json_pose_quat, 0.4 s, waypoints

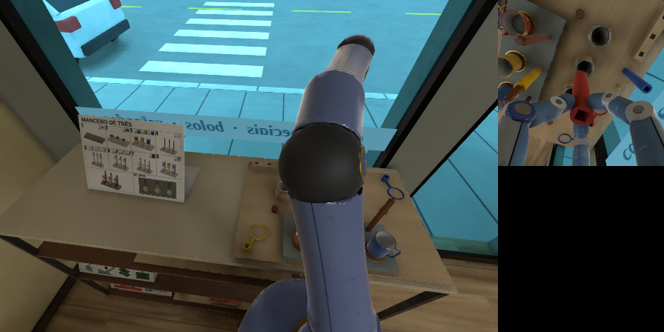R 516 4 295, 2 0 -100, 100 -10 1, 19, tips 0 -17 146, 15 9 146, -16 9 146. Base. Camera 20 161 698, 69 9 -72, 12 -99 0
{"arm": {"position": [0.516, 0.004, 0.295], "rotation": [0.005, 0.741, 0.672, 0.006], "gripper": 0.019, "thumb": [0.000, -0.017, 0.146], "index": [0.015, 0.009, 0.146], "middle": [-0.016, 0.009, 0.146]}, "base": [0.000, 0.000, 0.000]}

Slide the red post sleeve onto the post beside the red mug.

{"arm": {"position": [0.409, 0.029, 0.339], "rotation": [-0.001, 0.738, 0.675, -0.003], "gripper": 0.005, "thumb": [0.000, -0.007, 0.141], "index": [0.002, 0.002, 0.139], "middle": [-0.003, 0.001, 0.139]}}
